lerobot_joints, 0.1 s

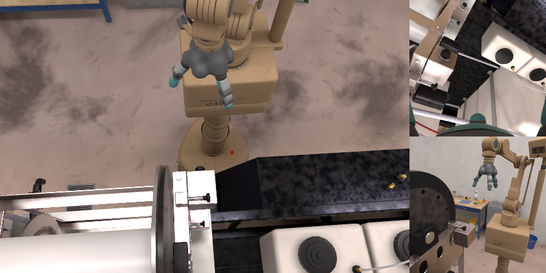R joints 20 -10 77 2 86 -110, 393 -126 1726, 8 0 -100, 0 100 0, 133, tips 0 -78 120, 67 39 120, -67 39 120. Torso joints 514. Camera 802 -186 2374, -38 6 -92, 9 100 3
{"j1.pos": 20.2, "j2.pos": -9.6, "j3.pos": 77.3, "j4.pos": 1.7, "j5.pos": 85.7, "j6.pos": -110.4, "grip.pos": 100, "thumb_x.pos": 0.0, "thumb_y.pos": -77.6, "thumb_z.pos": 120.1, "index_x.pos": 67.0, "index_y.pos": 38.7, "index_z.pos": 120.3, "middle_x.pos": -67.0, "middle_y.pos": 38.7, "middle_z.pos": 120.3, "t1.pos": 514.1}

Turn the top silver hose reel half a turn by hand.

{"j1.pos": 22.8, "j2.pos": -6.1, "j3.pos": 80.2, "j4.pos": 4.4, "j5.pos": 79.2, "j6.pos": -112.8, "grip.pos": 95, "thumb_x.pos": 0.0, "thumb_y.pos": -76.6, "thumb_z.pos": 119.1, "index_x.pos": 66.0, "index_y.pos": 37.7, "index_z.pos": 119.3, "middle_x.pos": -66.0, "middle_y.pos": 37.7, "middle_z.pos": 119.3, "t1.pos": 514.1}
